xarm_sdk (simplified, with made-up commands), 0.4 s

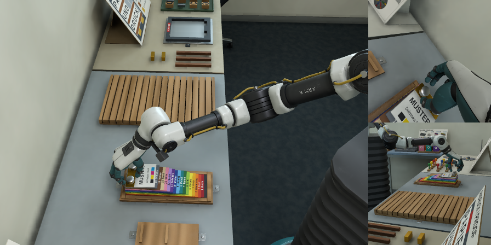R 490 -559 895, 0 0 -100, 97 -26 0, 33, tips 15 23 124, 24 70 125, 6 71 125, -10 40 66, -22 39 60. Base. Camera 747 57 1853, -41 -54 -74, -79 61 0
arm.set_servo_cartesian([489.6, -558.8, 895.4, 179.9, -0.1, 75.0])
arm.set_gripper_position(293)
arm.move_thumb(14.9, 22.6, 124.5)
arm.move_index(23.7, 70.5, 125.1)
arm.move_middle(6.4, 71.0, 125.3)
arm.move_ring(-10.0, 40.3, 66.4)
arm.move_little(-21.6, 39.1, 59.6)
base.move(0.0, 0.0, 0.0)

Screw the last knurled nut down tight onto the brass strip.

arm.set_servo_cartesian([489.8, -559.2, 889.0, 179.9, 0.0, 74.9])
arm.set_gripper_position(296)
arm.move_thumb(14.8, 22.6, 124.5)
arm.move_index(23.7, 70.6, 125.0)
arm.move_middle(6.4, 71.2, 125.3)
arm.move_ring(-10.0, 40.3, 65.7)
arm.move_little(-21.2, 39.2, 60.3)
base.move(-0.1, -0.1, 0.0)
